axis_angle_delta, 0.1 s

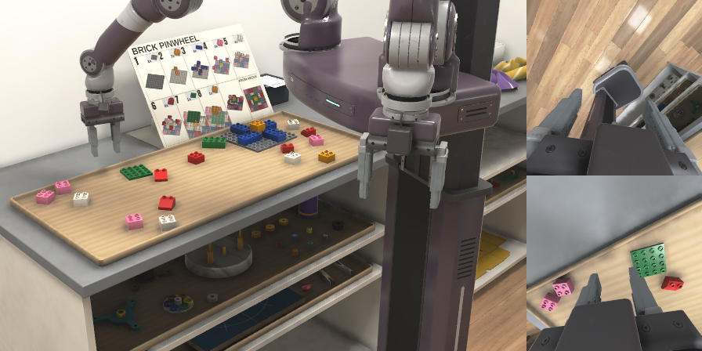R 440 -542 82, 1 0 -100, -100 -3 -1, 44. L 188 337 280, 1 1 -100, 71 -71 0, 94. Base. Camera 779 1146 742, -38 -83 -40, -91 42 -1

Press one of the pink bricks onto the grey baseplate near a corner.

right position: 0.0 0.0 0.0
left position: 0.0 0.0 0.0
base: 5.2 1.7 0.0
